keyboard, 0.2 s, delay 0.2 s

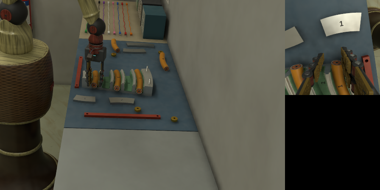R -146 866 1529, 0 100 1, -99 0 15, 40. Base. Camera 935, 5 51 86, 100 -10 0

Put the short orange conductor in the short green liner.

> a1 r3
